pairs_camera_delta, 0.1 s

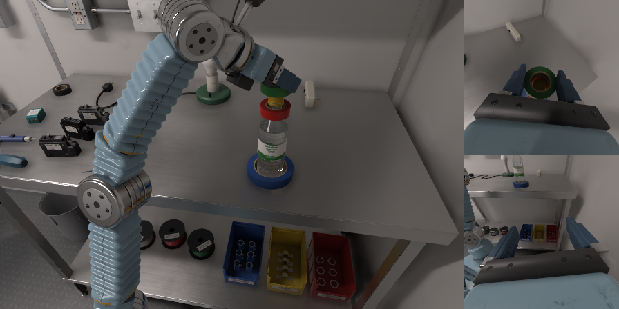R 173 362 202, 12 -48 87, 98 -9 -19, 94. L 92 -148 526, 66 10 75, 62 50 -61, 59. Camera 1382, -3 -76 -65

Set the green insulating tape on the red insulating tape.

R: position x=+0 y=+0 z=+0 | L: position x=+0 y=+0 z=+1 rotation rx=-0.5 ry=+0.0 rz=+0.0 grip=-10
